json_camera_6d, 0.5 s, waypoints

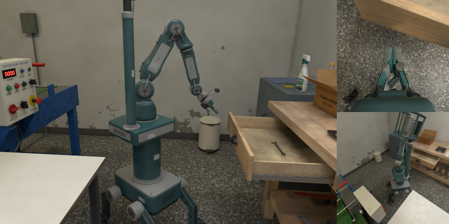R 296 2 1525, 67 68 28, 25 14 -96, 0. Base. Camera 581, 1 -95 -30
{"arm": {"position": [0.296, 0.002, 1.525], "rotation": [0.696, -0.714, 0.072, 0.246, 0.144, -0.958], "gripper": 0.000}, "base": [0.000, 0.000, 0.000]}

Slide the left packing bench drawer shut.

{"arm": {"position": [0.297, 0.118, 1.451], "rotation": [0.682, -0.683, -0.260, -0.072, 0.291, -0.954], "gripper": 0.000}, "base": [0.000, 0.000, -0.001]}
